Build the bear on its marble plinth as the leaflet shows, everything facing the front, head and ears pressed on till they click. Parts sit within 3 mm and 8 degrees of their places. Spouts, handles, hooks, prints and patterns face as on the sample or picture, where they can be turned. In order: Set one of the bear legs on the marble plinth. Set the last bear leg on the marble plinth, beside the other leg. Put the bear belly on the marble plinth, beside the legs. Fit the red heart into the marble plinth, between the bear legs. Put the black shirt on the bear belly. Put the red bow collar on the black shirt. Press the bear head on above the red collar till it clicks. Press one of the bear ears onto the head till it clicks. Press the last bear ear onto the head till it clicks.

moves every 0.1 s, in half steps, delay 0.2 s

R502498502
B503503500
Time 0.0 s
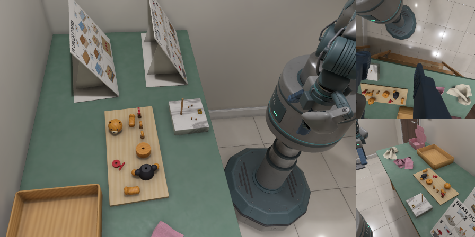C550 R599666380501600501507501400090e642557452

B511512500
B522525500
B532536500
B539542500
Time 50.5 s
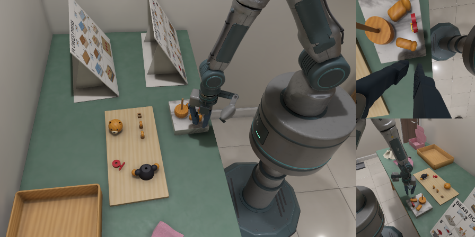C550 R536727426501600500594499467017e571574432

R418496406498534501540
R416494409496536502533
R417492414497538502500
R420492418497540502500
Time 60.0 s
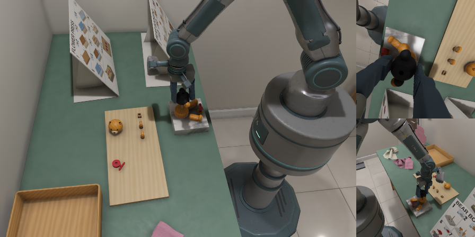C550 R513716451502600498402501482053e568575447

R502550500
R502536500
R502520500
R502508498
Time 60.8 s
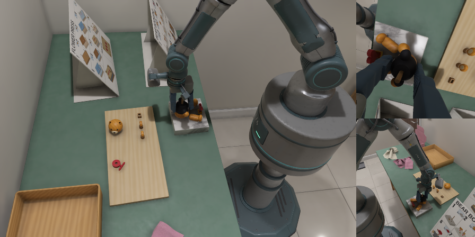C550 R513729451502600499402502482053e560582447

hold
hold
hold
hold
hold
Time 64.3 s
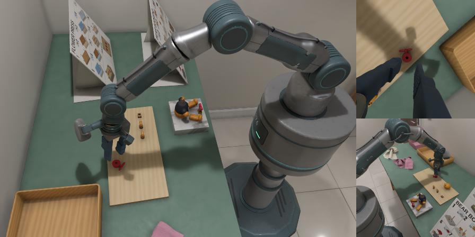C550 R456729392486598486426480435034e542610420

R502496504
R502496504
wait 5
R503504502
R503512502500498500500
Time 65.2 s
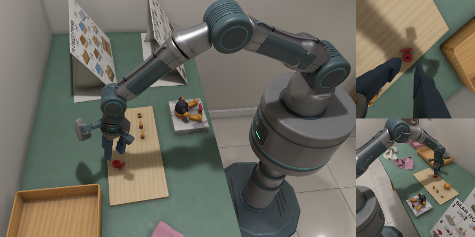C550 R456729392486598486426480435034e542610420

R504524500
R502532501
R503540502499500502500
R502540501
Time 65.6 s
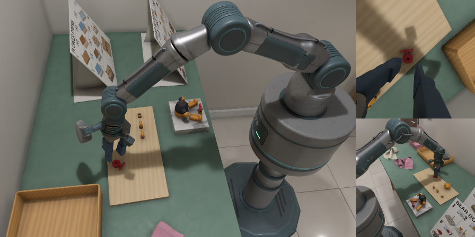C550 R457734392486598486427481434034e541613419

R503534502
R502526501
R503516502
R505512503
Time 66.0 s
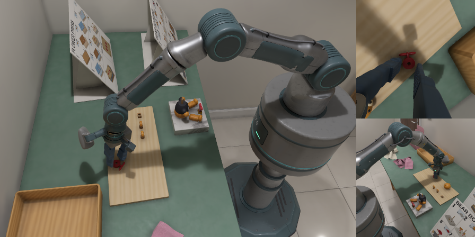C550 R457741392486598486427480435034e539617419

hold
hold
hold
hold
hold
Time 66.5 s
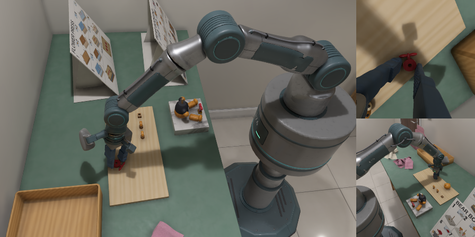C550 R457742392486598486427480434033e538618419

R503504502500500500489
hold
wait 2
R502500501499500502493
hold
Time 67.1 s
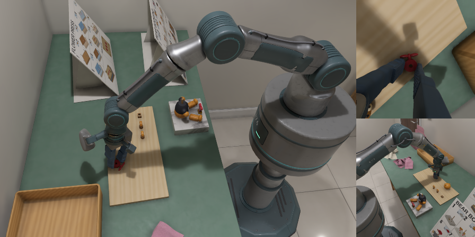C550 R457743392486598486427480434026e538618419

hold
hold
R503488502500498500500
R507478504500496500500
R524464519500492500500
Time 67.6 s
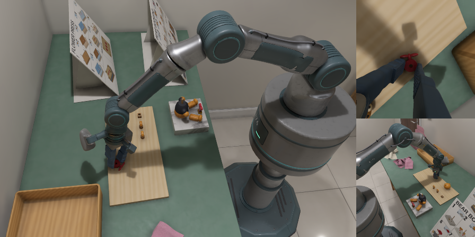C550 R457743392485598486427480434026e538618419

R546458537500488500500
R564450556500486500500
R576448566501486498500
R580446571499488497500
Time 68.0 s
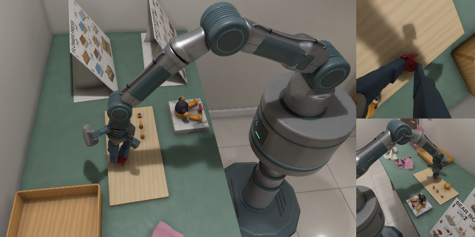C550 R463736397486598485432479430026e543607423

R579446572500486497500
R576442572500484497500
R574438571501482498500
R573434572501478498500
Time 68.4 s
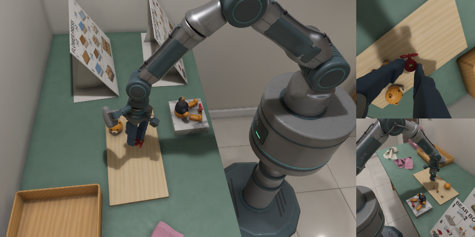C550 R478726411488598483439479424026e553591432

R572436572503474497500
R572442575503472497500
R575454577501472499500
R581470581500472497500
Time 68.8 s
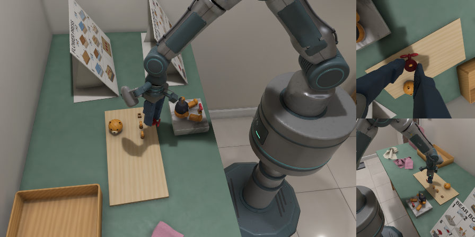C550 R492713425490598482451480415026e565578440

R583484582500474497500
R578500577502476496500
R570512567502476499500
R551520545502480499500
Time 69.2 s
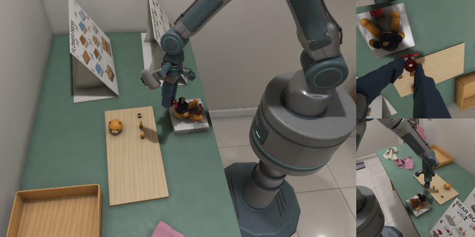C550 R508708441494598481467480408026e574571448

R531520525502486499500
R512512507501492497500
R505504502502496499500
R502498499
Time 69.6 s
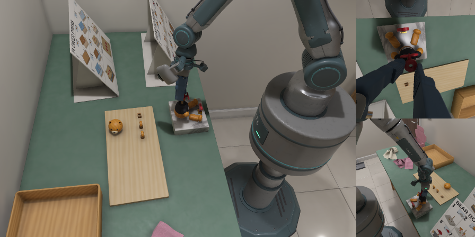C550 R517712449497598480479480404026e574572452

hold
hold
hold
hold
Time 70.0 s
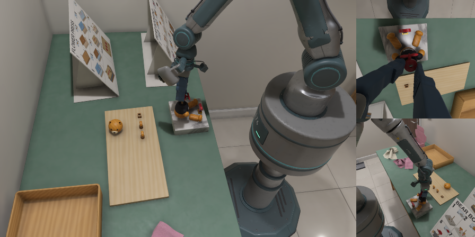C550 R517712449497598481480481404026e574571451

R501498497
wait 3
R502498499
hold
hold
R502500499497498499500
R504504498
R504506498
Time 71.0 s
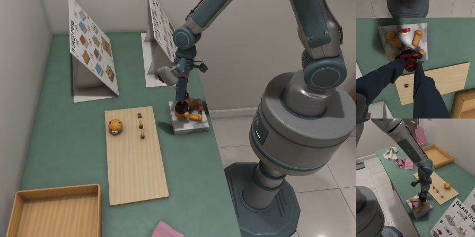C550 R517712449497598481480481404026e574572452

R504508498498500501500
R502510499
R502514499
R502518499
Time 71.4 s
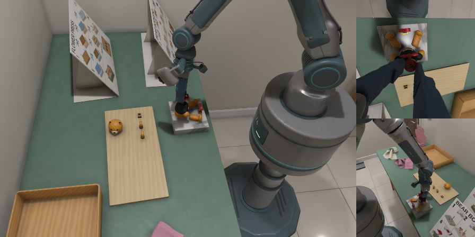C550 R517714449498598479481479404026e572573452

R502520499
R502518499
R502512499
R502506499
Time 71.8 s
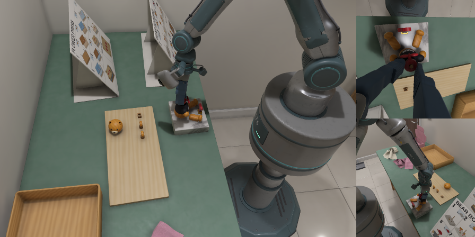C550 R517718449498598479481479404026e569575453

R502502499
hold
R502502499
hold
hold
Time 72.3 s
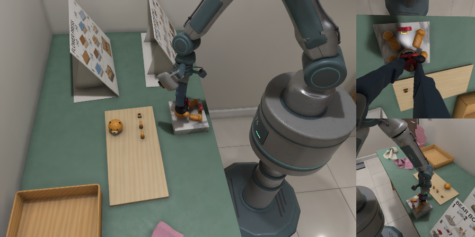C550 R517719449498598479481479404026e569575453

R502502499500500500510
R502502499500500500508
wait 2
R502496499
R503492497
R502486495
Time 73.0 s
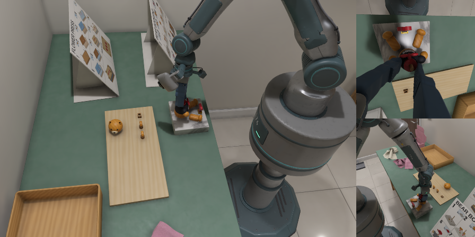C550 R517720449498598479480479404034e568576453

R503478497
R490474498502510499500
R473474498504524498500
R444480492505538498500
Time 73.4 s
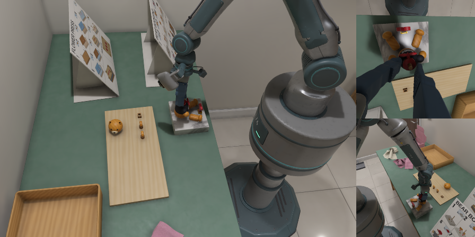C550 R517717448498598479480479404034e571574452

R413486487505544497500
R394494480506546499500
R387502479506548498500
R390510479506552498534
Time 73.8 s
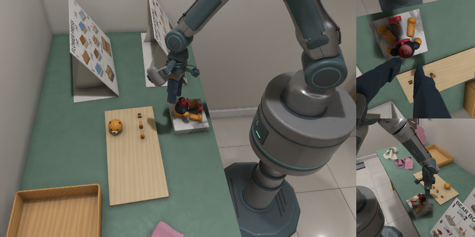C550 R503714447495599484456483412034e566577449

R391518480506558495500
R392524477506562494500
R393526476507564495500
R395526474506564494500
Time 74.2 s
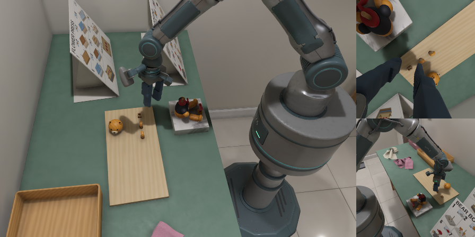C550 R481717443494599491426490433040e553589445

R396524470505562496500
R400524469502558494500
R411524470502554494500
R433524477501546496500
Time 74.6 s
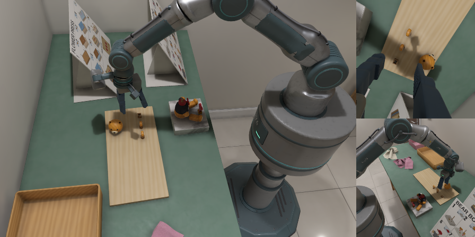C550 R459723437497600497405496470068e540608440

R462522487500534498500
R486514495500522500500
hold
hold
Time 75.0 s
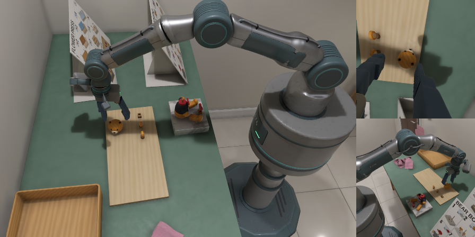C550 R447728433500600498400500499068e534623438

R502496500
hold
hold
hold
hold
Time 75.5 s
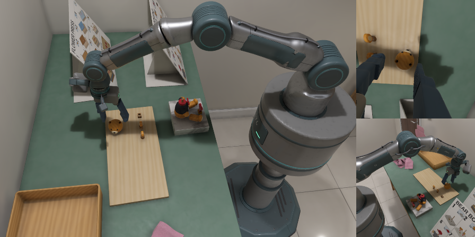C550 R447728433500600498400500501068e534622438

hold
hold
hold
R504496500
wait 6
R504504500502498500500
R504512500
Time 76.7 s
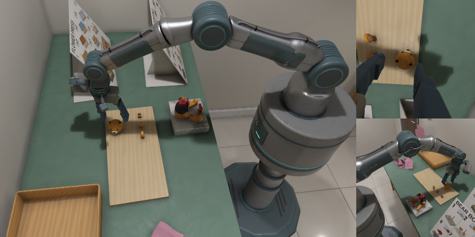C550 R447728433500600498400500501068e534622438

R504526500502496498500
R502534502
R502542502
R502540500
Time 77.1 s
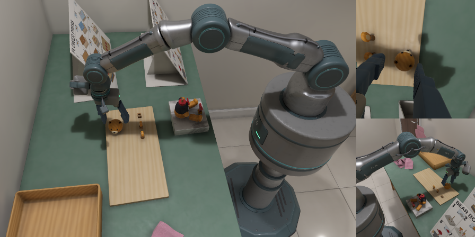C550 R447733434501600500400501499068e533626437

R504534500
R504524500
R506516500
R506512500
